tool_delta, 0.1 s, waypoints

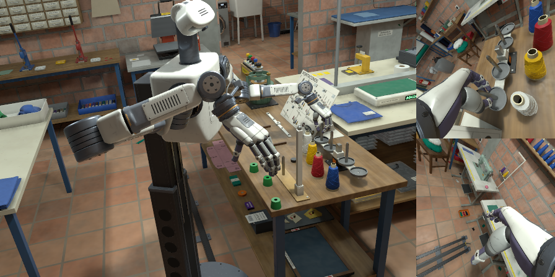R 70 500 861, 0 100 -1, 82 0 -57, 96, tips 15 -12 123, 21 106 124, 4 106 125, -13 107 122, -28 104 102. L 478 861 1750, -1 100 1, -77 -1 64, 15, tips 15 -31 124, 24 -61 125, 7 -61 125, -10 -42 57, -22 -41 53. Base. Camera 976, -4 44 90, 100 10 0

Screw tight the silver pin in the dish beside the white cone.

R500502501500500500500t500500500 L500499500501500423499t500500500i500500500m500500499r500503507l501501505 B500500500
